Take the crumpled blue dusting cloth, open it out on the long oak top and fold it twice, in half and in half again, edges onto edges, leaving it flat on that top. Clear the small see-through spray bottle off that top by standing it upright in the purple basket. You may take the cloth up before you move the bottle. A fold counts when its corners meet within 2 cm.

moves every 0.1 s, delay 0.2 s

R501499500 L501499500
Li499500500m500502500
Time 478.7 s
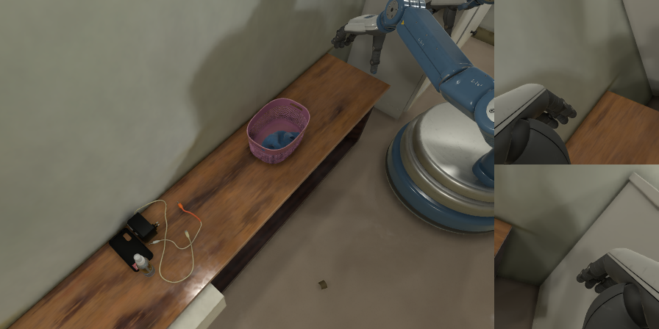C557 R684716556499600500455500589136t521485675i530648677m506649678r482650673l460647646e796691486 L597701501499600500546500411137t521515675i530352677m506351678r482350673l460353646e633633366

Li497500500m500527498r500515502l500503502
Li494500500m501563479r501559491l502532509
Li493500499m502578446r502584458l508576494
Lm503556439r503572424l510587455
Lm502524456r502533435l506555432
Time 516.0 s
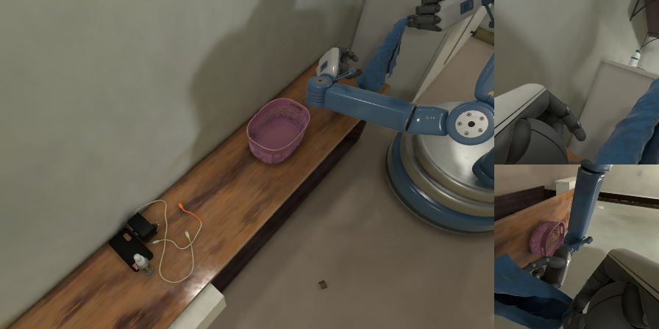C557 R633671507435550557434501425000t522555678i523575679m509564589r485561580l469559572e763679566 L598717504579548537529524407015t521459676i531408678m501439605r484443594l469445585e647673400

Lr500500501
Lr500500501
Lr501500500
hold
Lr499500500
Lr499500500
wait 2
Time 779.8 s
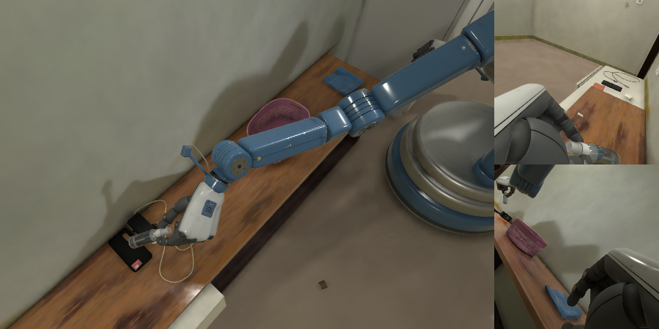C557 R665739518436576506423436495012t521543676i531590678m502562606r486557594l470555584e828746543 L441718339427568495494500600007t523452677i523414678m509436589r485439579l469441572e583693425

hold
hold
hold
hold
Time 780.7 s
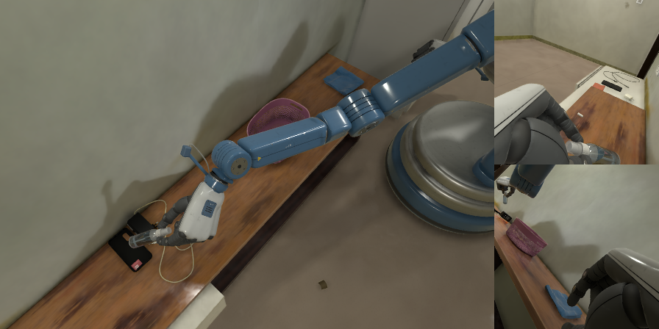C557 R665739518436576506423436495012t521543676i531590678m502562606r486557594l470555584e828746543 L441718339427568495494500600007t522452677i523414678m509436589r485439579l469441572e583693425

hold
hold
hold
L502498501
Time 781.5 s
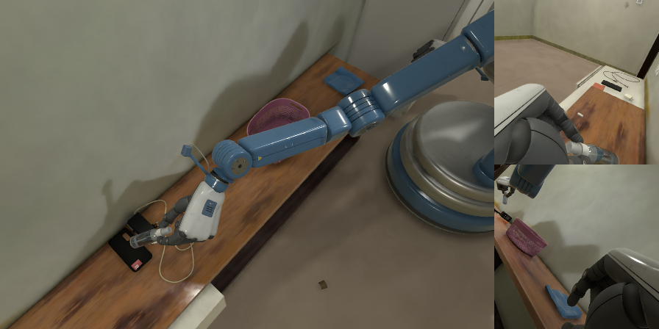C557 R665739518436576506423436495012t521543676i531590678m502562606r486557594l470555584e828746543 L442717341427568496496501600007t521453677i522414678m509436589r485439579l469441572e584695426

L521488521493514496500
L523486524492516495500
L525485526491518495500e524529497
L525485526491518495500e525526492
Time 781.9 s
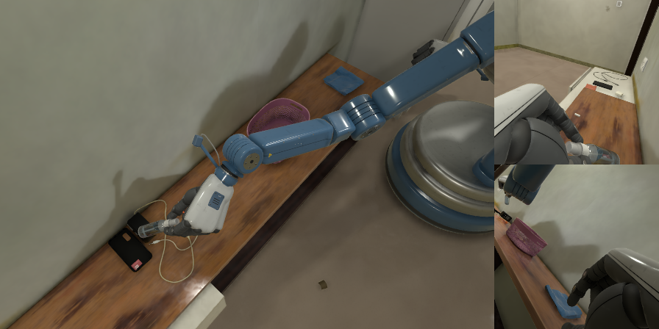C557 R664739518436576506423436495012t521543676i531590678m502562606r486557594l470555584e828746543 L449714347430572501510509599007t521453677i522414678m509436589r485439579l469441572e590707430

L525486525492518495500e524523489
L524486526492518495500
L524486526492518495500
L524485527492518494500
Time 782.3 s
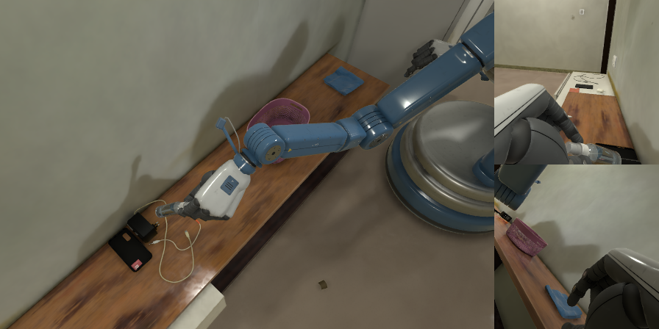C557 R665739518436576506423436495012t521543676i531590678m502562606r486557594l470555584e828746543 L459709358437577506533520592007t521453677i522414678m509436589r485439579l469441572e600717427

L525485526492518494500
L525485526492518494500
L525486526492518495500
L524486527492518494500
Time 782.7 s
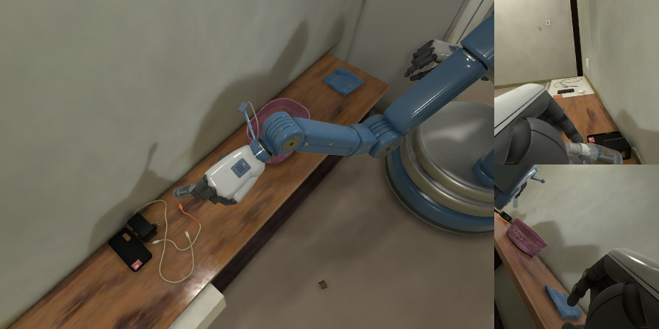C557 R665739518436576506423436495012t521543676i531590678m502562606r486557594l470555584e828746543 L469704369445583510555527579007t521453677i522414678m509436589r485439579l469441572e608722422

L525487528492518494500e514502479
L525487529492518494500
L526490532492518494500
L526492535493518494500
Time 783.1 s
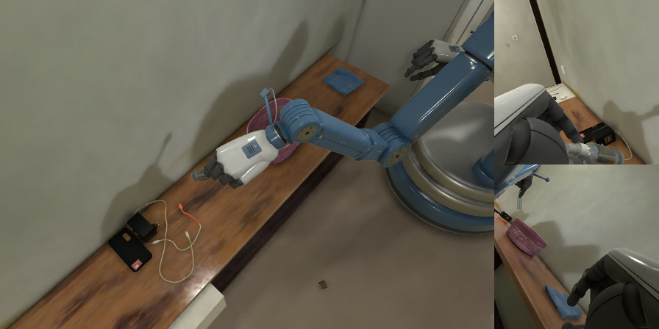C557 R665739518436576506423436495012t521543676i531590678m502562606r486557594l470555584e828746543 L480699382455589510576532557007t521453677i522414678m509436589r485439579l469441572e614724415

L527494538493518494500
L527495540492518494500
L528496541492518493500
L528497542492518493500
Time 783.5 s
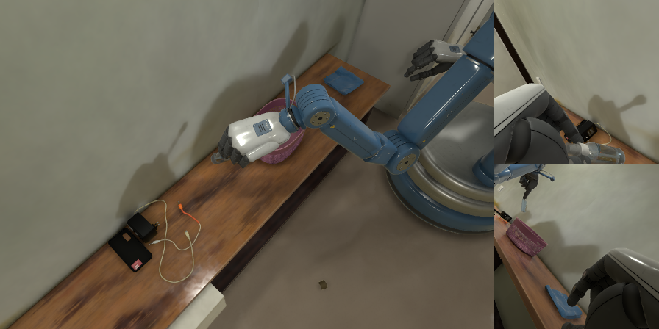C557 R665739518436576506423436495012t521543676i531590678m502562606r486557594l470555584e828746543 L491697397464593508589531534007t521453677i522414678m509436589r485439579l469441572e619725410

L528497542493518493500
L528497542492518493500e505495487
L528497542492518493500e502493487
L528497542492518494500e500493488
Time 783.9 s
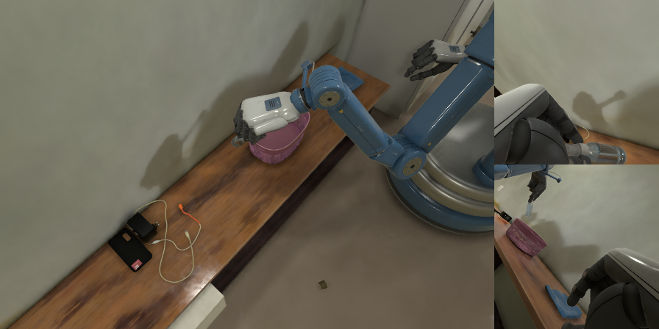C557 R664739518436576506423436495012t521543676i531590678m502562606r486557594l470555584e828746543 L502697414474596503596526508007t521453677i522414678m509436589r485439579l469441572e622725406

L528497542493517494500e497493491
L527498542493517493500
L527500541492517493500
L525504539492518493500
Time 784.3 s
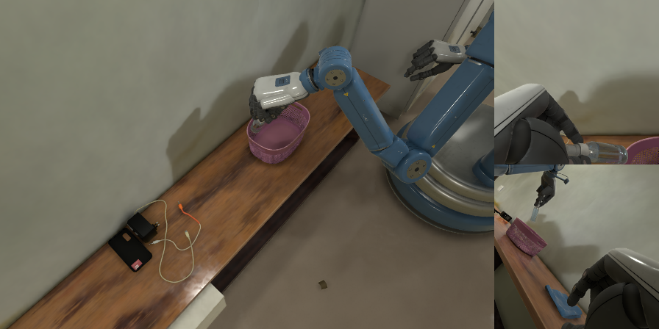C557 R665739518436576506423436495012t521543676i531590678m502562606r486557594l470555584e828746543 L513697430481598496597518483007t521453677i522414678m509436589r485439579l469441572e623723402

L522510535493516494500
L518517531494514494500
L513525523495511495500
L509529515497509496500
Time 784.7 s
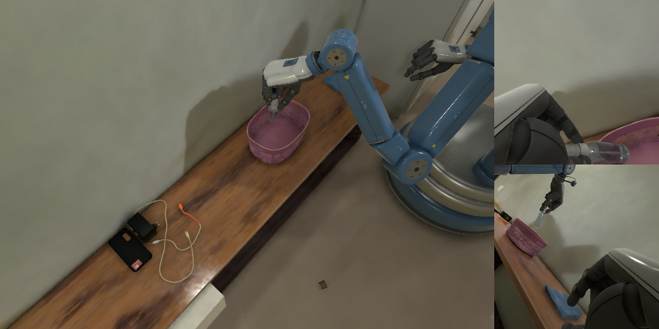C557 R665739518436576506423436495012t521543676i531590678m502562606r486557594l470555584e828746543 L521700443487598489592508463007t521453677i522414678m509436589r485439579l469441572e622721399

L505532507499505498500
L502531503
L501528501
L501524500
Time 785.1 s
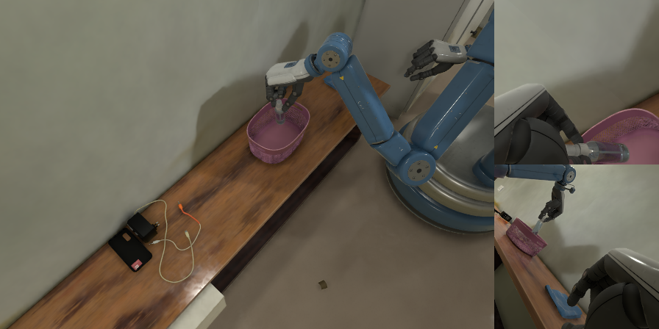C557 R665739518436576506423436495012t521543676i531590678m502562606r486557594l470555584e828746543 L524712448490598485588502453007t521453677i522414678m509436589r485439579l469441572e628724399

L501517500
L500510499
L500504499
hold
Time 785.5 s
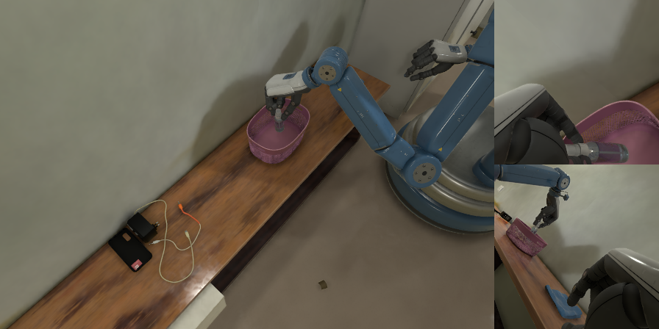C557 R665739518436576506423436495012t521543676i531590678m502562606r486557594l470555584e828746543 L524721449490598485588502453007t521453677i522414678m509436589r485439579l469441572e633727400

L501498500
hold
hold
hold
